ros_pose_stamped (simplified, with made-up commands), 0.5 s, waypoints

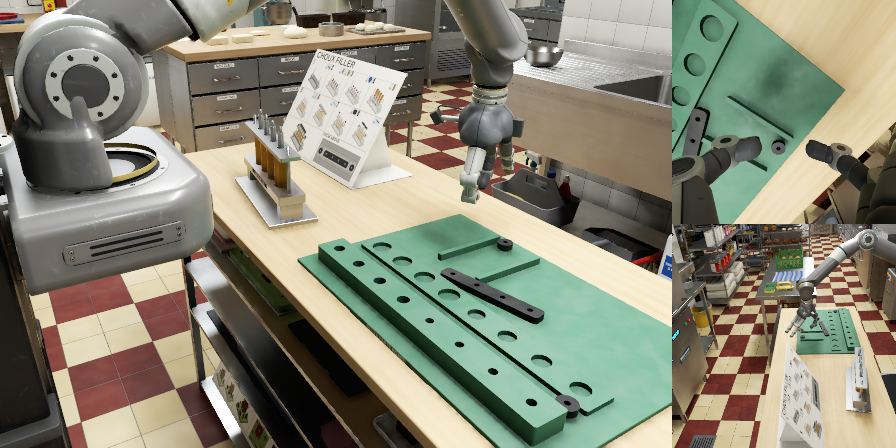R 728 85 952, 1 2 -100, 85 53 2, 49, tips 0 -37 159, 30 124 157, 0 35 161, -30 123 158. Base. Camera -19 -650 1375, 46 78 -44, 86 -51 0
pose: {position: {x: 0.7277, y: 0.0855, z: 0.9518}, orientation: {x: 0.483, y: 0.875, z: 0.011, w: 0.001}}
gripper: {position: 0.0492}
thumb: {thumb_x: 0.0000, thumb_y: -0.0374, thumb_z: 0.1587}
index: {index_x: 0.0303, index_y: 0.1245, index_z: 0.1571}
middle: {middle_x: 0.0000, middle_y: 0.0351, middle_z: 0.1610}
ring: {ring_x: -0.0303, ring_y: 0.1232, ring_z: 0.1584}
base: {forward: 0.0000, left: 0.0000, turn_left: 0.000}

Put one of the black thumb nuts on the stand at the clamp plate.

pose: {position: {x: 0.7592, y: 0.0291, z: 0.8883}, orientation: {x: 0.595, y: 0.803, z: 0.009, w: 0.007}}
gripper: {position: 0.0497}
thumb: {thumb_x: 0.0000, thumb_y: -0.0380, thumb_z: 0.1587}
index: {index_x: 0.0303, index_y: 0.1246, index_z: 0.1570}
middle: {middle_x: 0.0000, middle_y: 0.0352, middle_z: 0.1609}
ring: {ring_x: -0.0303, ring_y: 0.1252, ring_z: 0.1565}
base: {forward: 0.0000, left: 0.0000, turn_left: 0.001}
